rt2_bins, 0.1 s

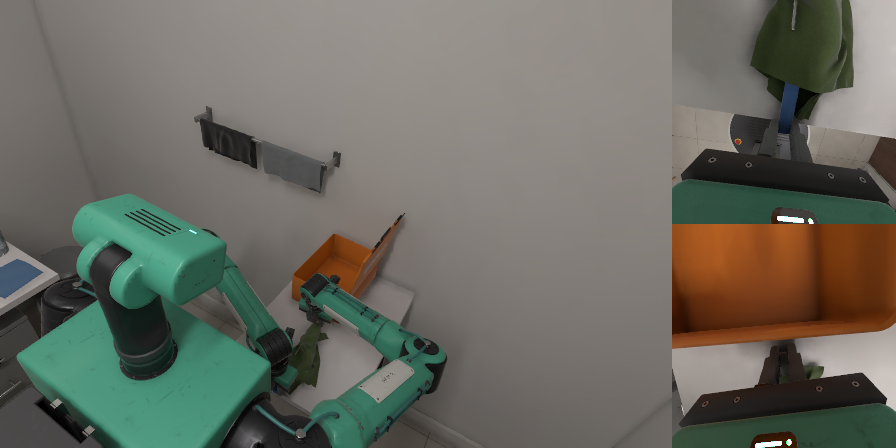R 607 -7 17, 25 1 -97, 7 -100 0, 13. L 342 -32 23, 7 0 -100, 1 -100 0, 17. Base. Camera -135 -372 1063, 72 34 -61, 49 -86 10

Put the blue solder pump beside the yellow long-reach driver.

0 128 128 128 128 128 128 235 126 128 128 128 128 128 229 128 128 128
